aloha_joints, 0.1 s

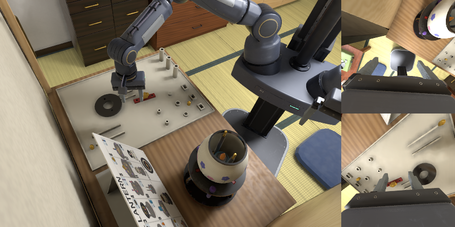R joints 50 53 45 65 -53 75 -41, 524 -470 138, -4 6 -100, 60 -80 -7, 56. L joints -27 20 -5 95 -17 73 28, 430 117 339, 0 0 -100, 0 -100 0, 110. Torso joints 524. Base. Camera 954 -69 861, -51 -28 -81, -55 83 7
[-0.473, 0.354, -0.091, 1.654, -0.304, 1.282, 0.493, 1.00, 0.877, 0.930, 0.784, 1.131, -0.928, 1.315, -0.709, 0.51, 0.524, 0.000, 0.000, 0.000]

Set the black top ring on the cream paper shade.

[-0.473, 0.355, -0.091, 1.654, -0.304, 1.282, 0.494, 1.00, 0.903, 1.025, 0.781, 0.981, -0.984, 1.345, -0.817, 0.51, 0.525, 0.000, 0.000, 0.000]
